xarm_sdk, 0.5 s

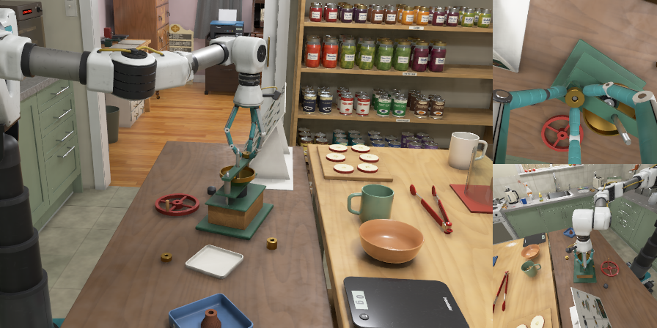R 689 10 178, 0 0 -100, -38 -93 0, 27, tips 0 -20 198, 17 10 199, -17 10 199. Base. Camera 564 -1395 700, 8 93 -37, 100 -8 3
arm.set_servo_cartesian([688.6, 9.7, 178.1, 179.8, 0.2, -22.2])
arm.set_gripper_position(131)
arm.move_thumb(0.0, -19.8, 198.2)
arm.move_index(17.5, 9.9, 198.8)
arm.move_middle(-17.3, 9.6, 198.8)
base.move(0.0, 0.0, 0.0)

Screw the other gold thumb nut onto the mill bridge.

arm.set_servo_cartesian([687.6, 8.0, 197.7, 179.8, 0.0, -20.9])
arm.set_gripper_position(179)
arm.move_thumb(0.0, -25.0, 199.3)
arm.move_index(22.0, 12.4, 198.8)
arm.move_middle(-21.9, 12.4, 198.9)
base.move(0.1, -0.1, 0.0)
